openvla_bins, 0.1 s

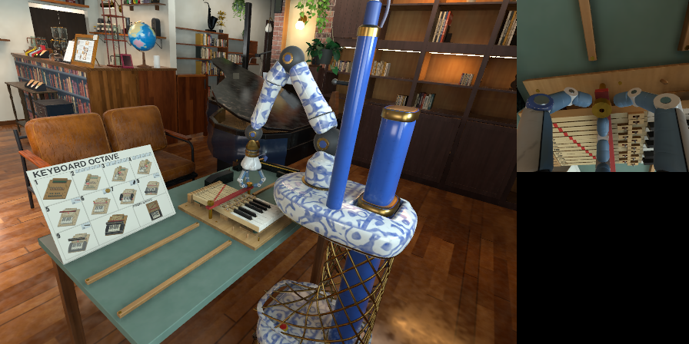R -41 63 1332, -9 92 39, 29 40 -87, 35, tips 0 -26 133, 22 13 133, -22 13 132. Base. Camera 650, 8 -92 -38

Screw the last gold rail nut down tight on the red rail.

128 128 128 131 87 111 63 128 128 128 128 128 128 128 128 128 128 128 128
